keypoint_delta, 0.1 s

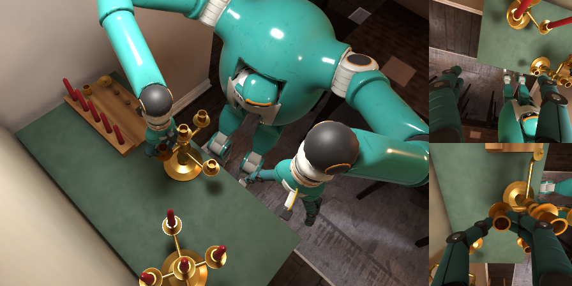R -81 759 383, -1 100 1, 63 0 78, 21, tips 0 -19 145, 12 18 146, -12 19 147. L 195 572 182, 0 100 0, -85 0 52, 126, tips 0 75 145, 12 -74 147, -12 -74 147. Base. Camera 1014, 9 88 47, 100 -10 0

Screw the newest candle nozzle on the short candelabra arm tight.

R500500502503500519498501479t500509497i500494498m500493498 L500500500 B500500500
